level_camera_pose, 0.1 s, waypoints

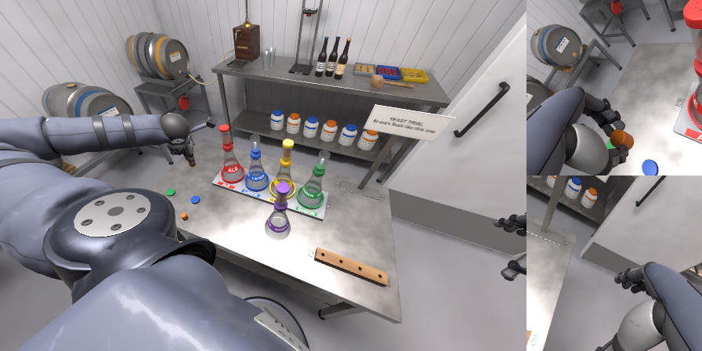R 468 342 120, 0 100 0, 63 0 78, 96, tips 15 -12 123, 21 106 124, 4 106 125, -13 107 122, -28 104 102. L -270 449 480, 0 100 0, 55 0 -84, 16, tips 15 -31 124, 24 -62 125, 6 -62 125, -10 -43 56, -22 -42 51. Head 39 48. Camera 684, 0 75 66, 100 0 0
R617586280500600500563500578096t500500500i500500500m500500500r500500500l500500500 L432612370500600500555500416016t500500500i500500500m500500500r500500500l500500500 E500500

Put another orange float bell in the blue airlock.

L449601374500600500540500408002t501492498i498505498m500505498l501501501 E501500
